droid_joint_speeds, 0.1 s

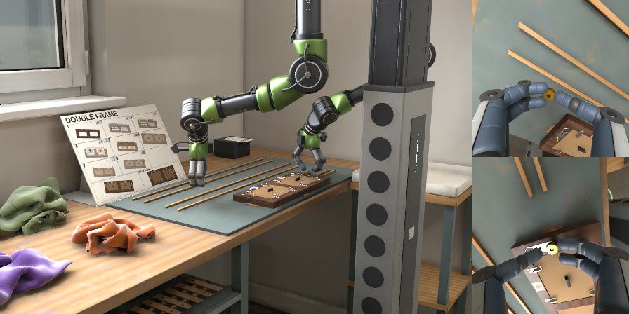R joints -34 -32 96 -43 -43 -106, 253 -167 42, 0 0 -100, -98 22 0, 21, tips 0 -20 129, 12 18 130, -12 19 130. L joints 24 -10 86 40 -78 83, 379 280 66, -1 1 -100, 45 -89 -2, 9, tips 0 14 129, 12 -12 131, -12 -13 131. Torso joints 825. Base. Camera -673 1575 508, 57 -80 -21, -82 -58 0

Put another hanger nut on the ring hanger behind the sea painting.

[0.00, 0.00, 0.00, 0.00, 0.00, -0.01, 0.83, 0.000, 0.000, 0.000, 0.000, 0.000, 0.000, 0.000, 0.000, 0.000, -0.55, -0.67, 0.36, 0.04, 0.95, 0.64, 1.00, 0.000, 0.000, 0.000, 0.000, 0.000, 0.000, 0.000, 0.000, 0.000, 0.000, 0.000, 0.000, 0.00]
